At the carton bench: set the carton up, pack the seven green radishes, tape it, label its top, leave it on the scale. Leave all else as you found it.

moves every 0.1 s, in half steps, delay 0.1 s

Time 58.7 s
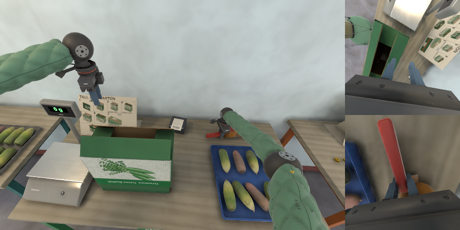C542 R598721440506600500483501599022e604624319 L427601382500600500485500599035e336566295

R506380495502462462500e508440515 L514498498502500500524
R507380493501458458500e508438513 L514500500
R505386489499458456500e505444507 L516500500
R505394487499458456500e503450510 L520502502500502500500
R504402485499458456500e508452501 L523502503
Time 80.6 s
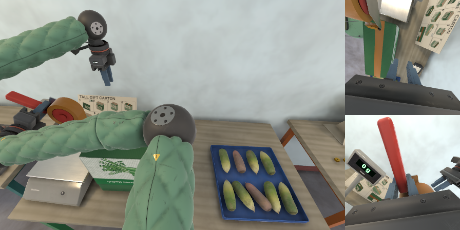C542 R387596370504500600551414498022e505562305 L437588397500600500505500600024e346558311

R624488494501500508500e622518472
R624484494503500508500e617514466
R626484493501500506500
R622486492501500506500
R624488492501502508500
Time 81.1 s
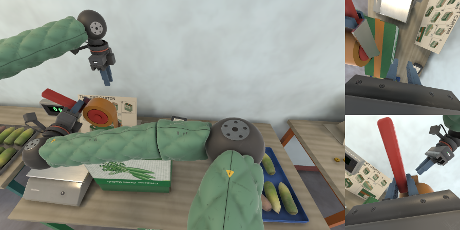C542 R423593368504500600558419498022e546565293 L436589397500600500504500600024e345558311

R620486492501502508500
R618486494501500506500
R618486494501500506500e601506430 L498498498
R618486494501500506500
R618486492501500506500
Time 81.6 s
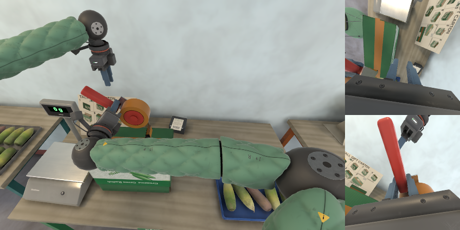C542 R454591367504500600565424497022e570566278 L437589397500600500504500600024e346558311

R620490494501502506500 L491496495500500498500
R618498496497504508500e577520421 L472502487499500494500
R619510500491508511500e568516424 L449508478499500490500
R611528505484512516500e553518435 L428512470500500484500
R606542510478516521500e542520447 L415514463500500480500
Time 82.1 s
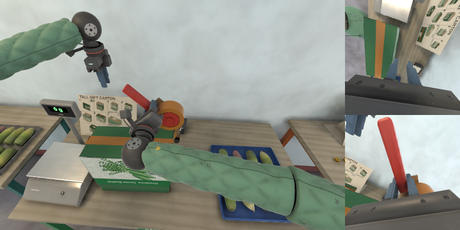C542 R490592366507505600573432498022e596570250 L430590394505600500504500600024e332562309

R607560516473520525500e530524460 L407518460498500480500
R599570517471522526500e523522471 L413518460498500480500
R599578517467522528500e514518480 L415518462500500480500
R599580517465522528500e510514485 L415522460499500478500
R594580515465524528500e505514493 L419532457497500472500
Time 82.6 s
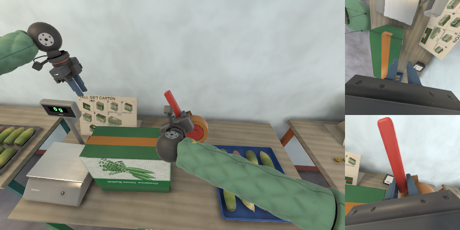C542 R516609371519532593587451499022e603575240 L409595385522598500504499600024e306571301

R588578514465524528500e502516500 L426542456496500468500
R582588513461524529500e497516508 L437560459498500464500
R572596510459524529500e488514521 L453570461499500458500
R557610505457526529500e480520537 L470582465497500454500
R535610504457526527500e473522547 L489582471497500454500
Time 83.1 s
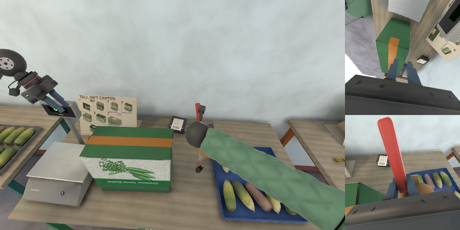C542 R540635375523567570597477490022e605578237 L391609375551586498504499600024e279590284

R514618498457524525500e461526565 L505588475499500454500
R495622493456522523500e457534567 L513592476499500456500
R479618490458520523500e452540570 L520586480499500456500
R472616487458520521500e446550573 L520588480497500456500
R470616487460518519500e440556575 L522588479499500456500
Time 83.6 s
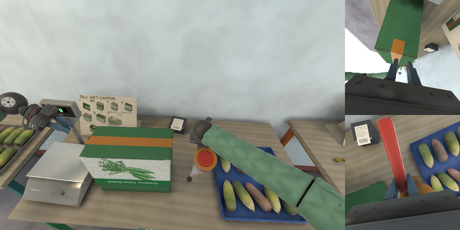C542 R542671375513595530596495472022e596588252 L394635368583555497504500600024e270619269

R470618487464516518500e438560574 L520590482499500458500
R477614491472514515500e443564561 L516588484498500464500
R483610494477510511500e442566555 L515582486499500470500
R489604493487506506500e450564540 L511578489499500478500
R493596493494502503500e457560531 L507576491500500486500
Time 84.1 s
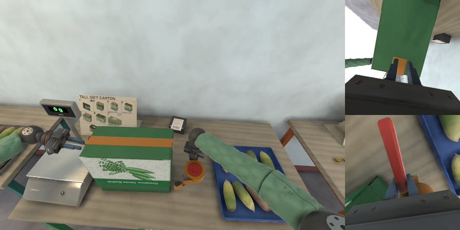C542 R536704373501600502592500461022e585603264 L398660365597524496504500600024e274644260

R500578496e461550529 L503562494501500492500
R500566496498500500500e461546529 L501558494
R502546498e467536524 L500546498
R500534496 L500536498
R500516498 L500520498500500500500
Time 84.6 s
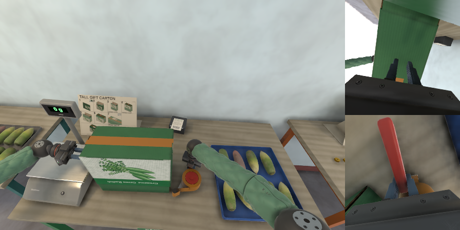C542 R536724373500600501592500460022e580612267 L399676364598519496504500600024e278653258

hold
hold
R500494496498500500500
hold
hold
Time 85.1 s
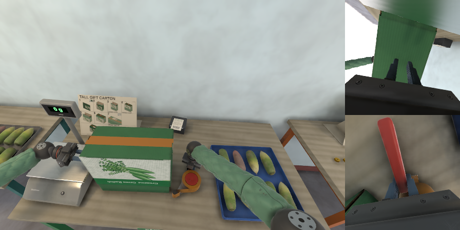C542 R535726373500600501592500460022e580613267 L399678364598519496504500600024e279653258

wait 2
R500496498498500500540 L500496498500500500540
R500496498498500500540 L500496498500500500540
R500496496500500500540 L500498498500500500540
R500498498500500500540 L500498498500500500540
R502498498498500500520 L500498498500500500520
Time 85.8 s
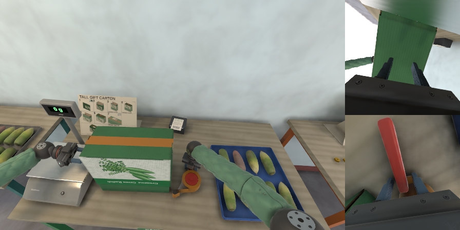C542 R535726373500600501592500460062e579613267 L399678364598519496504500600071e279653258

hold
hold
hold
R498476498
R500438498
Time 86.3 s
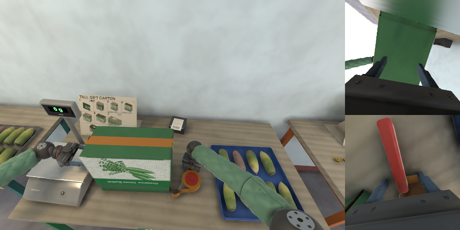C542 R536726373500600499592500460080e580612267 L399678364598519496504500600080e279653258

R499402494498504504500e510464501
R495380489493510511500e515458494
R490384483486518522500e513474492
R485406476478528535500e511496489
R483432472473534543500e505516491
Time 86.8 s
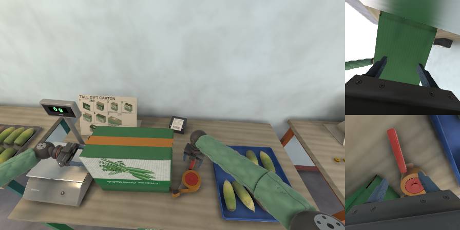C542 R534700370488599494587507451080e587602261 L399678364598519496504500600080e279653258

R481446472471536546500e503524492
R481454474471536546500e501528492
R481458474471534546500e501534490
R481458474473536545500e505532487
R481460476473536543500
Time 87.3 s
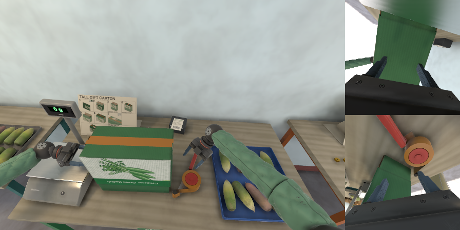C542 R529687364445581481559522422080e592607254 L399678364598519496504500600080e279653258

R479462478473534545500
R478468480473534545500 L498496498
R476474485471536544500
R473478489473534541500e497562478
R471486493476530539500e491574477
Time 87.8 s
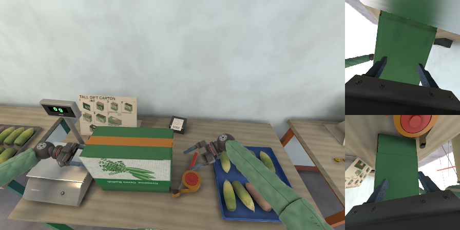C542 R524679359415551487525517404080e596615246 L399678364598519496504500600080e279653258

R473494495480528535500e487580477
R474498499483522528500e480578484
R476504499487518524500e478572486
R482504500492512515500e479554494
R492500499495506507500
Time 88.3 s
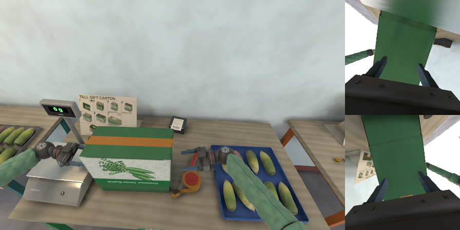C542 R517678359402521503497501400080e595635236 L399678364598519496504500600080e279653258

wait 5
L498498498
hold
hold
hold
R476496503e478522519 L516496496
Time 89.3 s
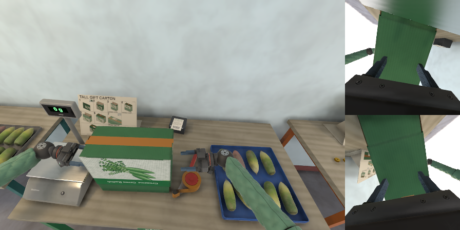C542 R517678359402519504496500400080e595635236 L399678364598519496504500600080e279654258

R456496505502498500500e466538522 L532496496500498500500
R452498504e464544520 L538498496
R462498500500500500500e469542514 L534498496
R470496497e473536511 L526498497
R478494499e475528513 L518496498
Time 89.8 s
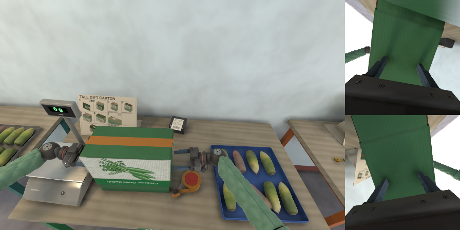C542 R506678360402519503497500400080e590644237 L408678363598519497503500600080e282655260

R486496498e477524513 L512496497
R485496496e478522515 L512494497
R485490496496498500500 L510488499496498498500
R485482496488496501500 L510480501488498499500
R485476496474496503500 L510474501474496499500e511484525
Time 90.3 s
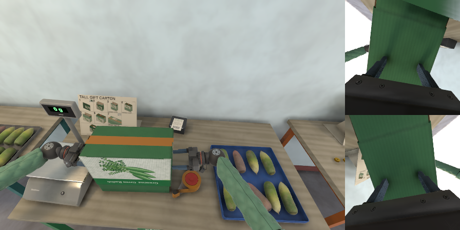C542 R506676361402519505495496400081e590646236 L408677363598519494505504600081e283654262

R485474496460496503500 L508472503460496501500
R485474496444496504500e472508535 L508476503444496500500
R485474496432496508500e464524534 L510476503431494498500e525500525
R485482496429498510500e459534531 L510480503427494496500e532520516
R485484496431500510500e457542525 L512486501427492496500e539538506
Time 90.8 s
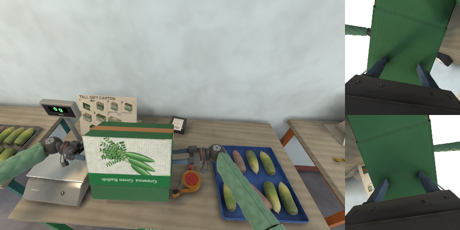C542 R506671361401514498494446416081e587647239 L408671364598513486505554584081e285651266

R485486496429502512500e454550517 L512490501427490498500e540548497
R483490494429504512500e457550513 L510494501427490498500e538550494
R485492496429506512500e457554507 L512496501427488498500e531542492
R485496496429508512500e460552503 L510500501426486501500e527538489
R485500496429510512500e465546496 L512504501426486503500e525538487
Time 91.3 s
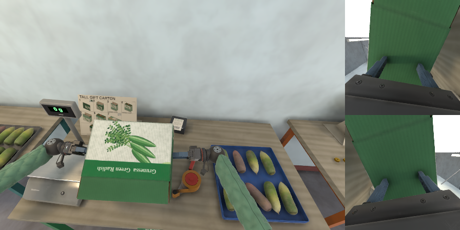C542 R506670361400505499496407462081e583655237 L409670365599502488503592538081e289660263

R486500498431512510500e477532497 L512506499428486504500e517526490
R486502498428512508500e479528496 L510510499428486506500e504506496
R486504498428512508500 L508514499428486508500e502504498
R486508500428512506500 L508516501429488510500e498494504
R488510501430512504500 L510518499429488510500e492476515
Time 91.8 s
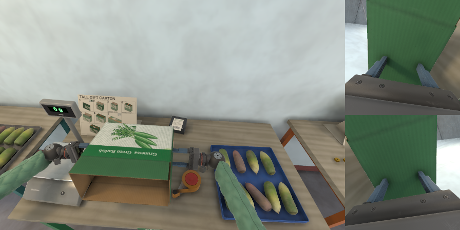C542 R506674361401504511500406535081e584660230 L409673366600501501500594465081e288665257

R488514501430512502500 L510520499429490512500
R486516500428512500500 L508526499427494514500
R488518501428510500500 L508528497429496514500e505476530
R488524501428510500500 L508530497429498514500e512480533
R488528501430508500500 L510536497429500514500e517474540
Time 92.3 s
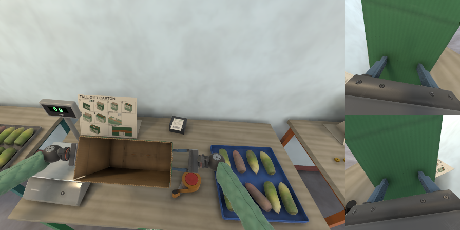C542 R506681361402515513503448586081e589651232 L409680367599512504497551414081e284657260

R488530501430506502500e476508533 L510536497431502512500e521470546
R488534503438506503500e467520532 L510536497439504509500e531486541
R486534502450506502500 L510534497452504506500e539512528
R486520502468504502500 L509522495468504504500e539518520
R486510502482504502500 L509514493482504502500
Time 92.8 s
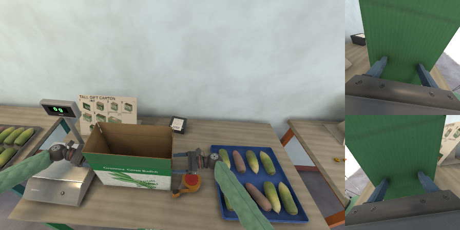C542 R506690362402519505504496600081e586651237 L409690368598519497496503400081e287655265

R488506499492504501500 L511506493
R490504499 L509506493498504500500
R496502500 L503504494
R502500502 L497502494
R502498502 L496502496
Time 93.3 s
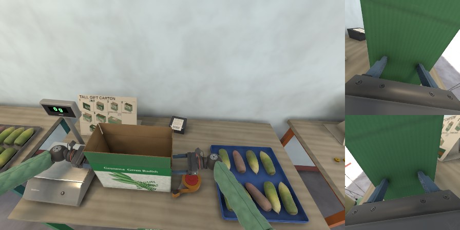C542 R506691362402519504504499600080e585651238 L408691368598519496496500400080e288655265

L496498498
hold
hold
hold
hold
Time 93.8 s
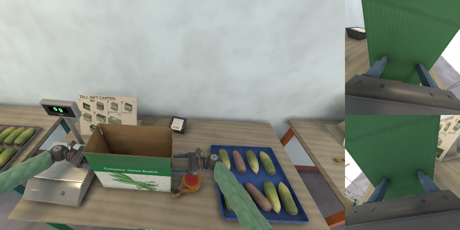C542 R507691362402519506506500600080e585651237 L408691368598519494494500400080e288655265

R530490497500500500490 L462486500502504502490
R560478493502496498500 L428470502506508503500
R567452490511486489500 L423442499517522510500e480450520
R553430488520476478500 L447422490528536519500
R541418491525470471500 L461408492537544522500
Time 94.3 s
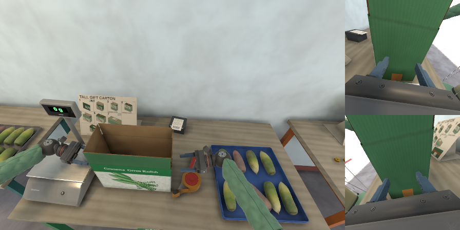C542 R520682360404527498496492600070e590644237 L395680368594528482479511403070e282645267

R527420491527466471500e503438546 L469412492537546522500
R521416492527464469500 L473412493537548524500
R521416492527464469500 L475412495537548524500
R521422490527464469500 L479416494535548524500e526428553
R523424487527464469500 L481416494537546524500e528428553
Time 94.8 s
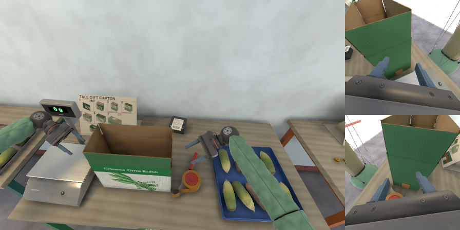C542 R526661359420556480460474588070e594626244 L388658367572556460436531430070e283626279

R521424488527464469500 L485416496537546522500e530430549
R520428486527466469500 L489420495535546522500
R520430486527466471500 L494420499535546524500
R520432486527464471500 L498422500537546524500
R518434486527464469500 L506424501537546522500
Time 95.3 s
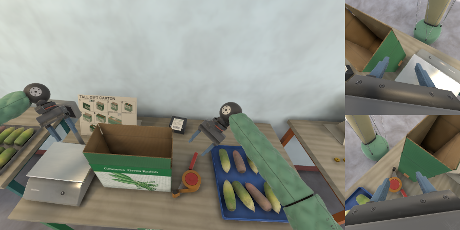C542 R532644356444579475430471565070e596615246 L385639366542581459410532470070e286610286

R518434484529464469500 L519424504537546522500
R518436484527466471500e500456514 L543430505535544522500
R518436484527466471500 L567432508535544522500e572432552
R518440486525468471500e495480513 L590448510530538519500e581418553
R517446486523470473500e499470508 L604464510526532515500e589434554
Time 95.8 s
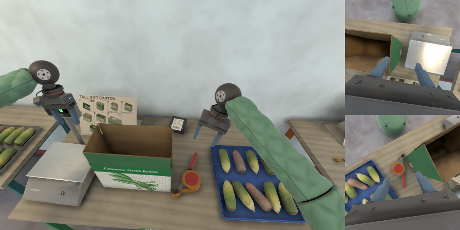C542 R538628352477596485406483531070e599602246 L397621369510597478403514519070e296593296

R513452488520474478500 L596478509519522512500e594466548
R511454491518478480500 L584486508515516508500e585484538
R505462491514482484500 L569488506511514505500e576488531
R503468494511486487500e495494509 L553490504508510503500
R502480496507492491500e493496509 L528492501506506501500e544500515
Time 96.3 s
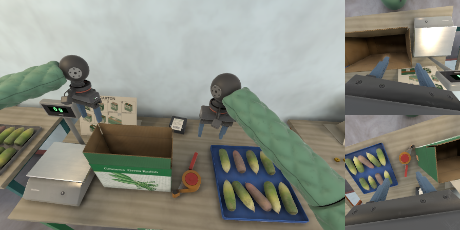C542 R542617350499600499400499507070e602595243 L422616371498600492408501539070e318580306

Re491496513 L508494497
L498502496500500500500
L498496498
hold
R498490496e491498513 L498490496e517498506
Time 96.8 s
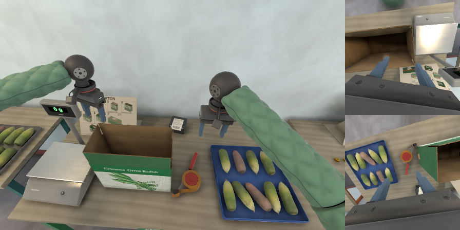C542 R542616350500600500400500506070e602594243 L423616371497600493408500540070e319580307

R498478496e491486513 L498478496e517486506
R498464496e490474515 L498464496e517474506
R496454496e490466515 L498454496e517466506
R496446496e488460518 L498446496e519462506
R498444498e488460518 L498446498e519460506
